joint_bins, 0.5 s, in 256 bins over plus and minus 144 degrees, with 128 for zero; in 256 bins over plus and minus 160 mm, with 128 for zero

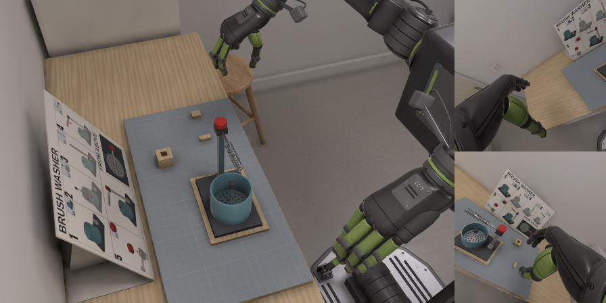R joints 117 82 -91 126 79 -82 48, 413 -334 329, 4 0 -100, 100 -7 4, 55, tips 15 12 124, 24 81 126, 6 82 125, -10 40 66, -22 39 60. L joints 114 54 -75 119 86 -98 64, 422 197 401, 0 0 -100, -100 0 0, 96, tips 15 12 123, 21 -106 124, 4 -106 125, -13 -107 122, -28 -104 102. Torso joints 455. Camera 768 461 1010, -26 -61 -75, -93 38 0

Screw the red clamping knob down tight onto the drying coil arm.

129 130 129 129 129 127 127 146 128 128 128 128 128 128 128 128 128 128 128 128 128 128 128 128 128 128 128 128 128 128 255 128 128 128 128 128 128 128 128 128 128 128 128 128 128 128 128
